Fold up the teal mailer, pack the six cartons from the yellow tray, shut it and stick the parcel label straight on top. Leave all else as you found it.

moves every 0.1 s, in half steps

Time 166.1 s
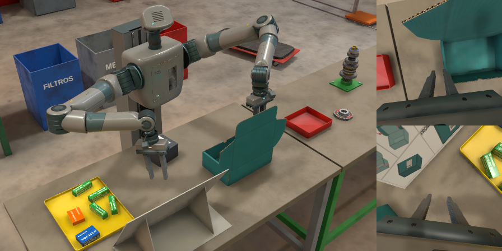C535 R461798581512598484405516528050e370731596 L578786656506600493421500439024e589697743

R329532441492554529500 L503486505
R330530443492554529500 L503486505
R341528446493550528500 L503486505
R360524454494546523500 L503484505
R406516470496530517500
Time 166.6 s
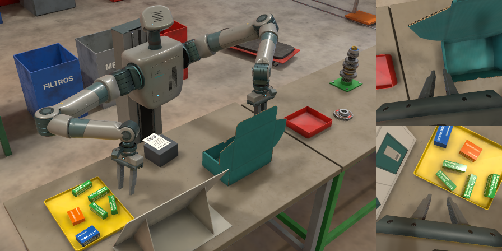C535 R429805569488597480420502560050e356739603 L579783657506600493421500439024e589696744

R450506485497516510500
hold
hold
hold
L500498503
hold
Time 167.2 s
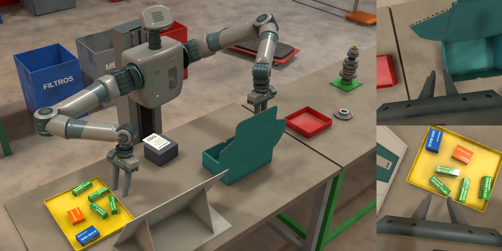C535 R425806568484597480422500563050e354740604 L579782657506600493421501439024e589696744

hold
R502496504 L502498504
hold
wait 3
R500494503e505490497 L500494503e498494496
R500480503e505476497 L500482503e498480496
